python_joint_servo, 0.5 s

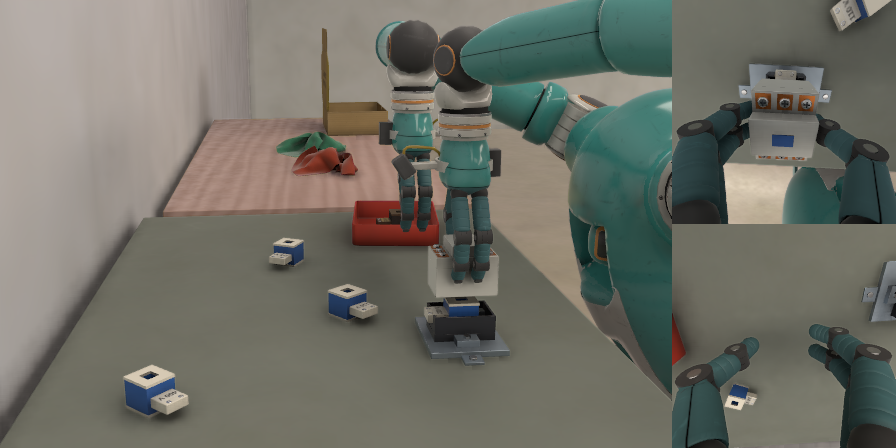R joints 142 44 -77 102 114 -90 -3, 420 25 953, 1 3 -100, -5 100 3, 51, tips 0 -35 145, 12 34 147, -12 34 147. L joints 9 134 43 121 -51 81 -32, 381 236 948, -1 2 -100, 5 -100 -2, 47, tips 0 32 145, 12 -32 146, -12 -32 146. Torso joints 324. Base. Camera 543 1149 1237, -1 -97 -26, -100 2 -1
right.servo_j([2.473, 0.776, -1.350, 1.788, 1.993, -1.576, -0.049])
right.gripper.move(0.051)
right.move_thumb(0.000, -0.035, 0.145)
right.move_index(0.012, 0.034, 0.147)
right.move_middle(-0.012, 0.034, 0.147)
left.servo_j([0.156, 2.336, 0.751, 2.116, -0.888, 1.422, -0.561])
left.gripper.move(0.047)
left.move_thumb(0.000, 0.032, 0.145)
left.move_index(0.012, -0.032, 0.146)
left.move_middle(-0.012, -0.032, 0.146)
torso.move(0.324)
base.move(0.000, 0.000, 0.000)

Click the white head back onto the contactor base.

right.servo_j([2.474, 0.775, -1.351, 1.787, 1.993, -1.578, -0.050])
right.gripper.move(0.052)
left.servo_j([0.146, 2.325, 0.741, 2.141, -0.912, 1.386, -0.550])
left.gripper.move(0.032)
left.move_thumb(0.000, 0.001, 0.135)
left.move_index(0.012, -0.006, 0.138)
left.move_middle(-0.012, -0.005, 0.137)
